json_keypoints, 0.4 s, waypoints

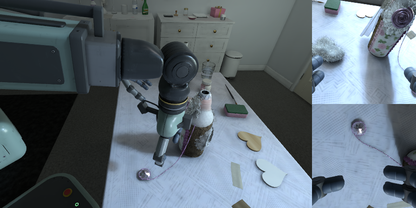R 387 -461 905, 1 0 -100, 96 28 1, 47, tips 0 -33 130, 12 31 130, -12 31 130. L 531 -248 927, 35 -73 -59, -82 -55 18, 113, tips 0 66 146, 12 -64 146, -12 -64 146. Camera 137 -611 1274, 63 49 -60, 64 -77 4
{"right": {"points": [385.2, -461.7, 1025.5, 354.5, -470.6, 905.0, 419.0, -452.0, 906.0], "thumb": [0.0, -32.9, 129.6], "index": [11.5, 31.4, 130.3], "middle": [-11.5, 31.4, 130.3]}, "left": {"points": [488.5, -160.9, 998.0, 476.4, -284.3, 939.2, 585.1, -211.7, 914.8], "thumb": [0.0, 65.8, 145.6], "index": [11.5, -64.4, 146.5], "middle": [-11.5, -64.4, 146.5]}}

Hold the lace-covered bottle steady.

{"right": {"points": [379.0, -433.8, 962.2, 347.5, -432.2, 841.5, 415.1, -435.8, 842.8], "thumb": [0.0, -33.0, 129.2], "index": [11.5, 31.7, 130.0], "middle": [-11.5, 31.7, 130.0]}, "left": {"points": [501.3, -210.7, 907.1, 472.2, -338.0, 864.4, 597.8, -292.8, 853.9], "thumb": [0.0, 66.2, 145.4], "index": [11.5, -64.8, 146.4], "middle": [-11.5, -64.8, 146.4]}}
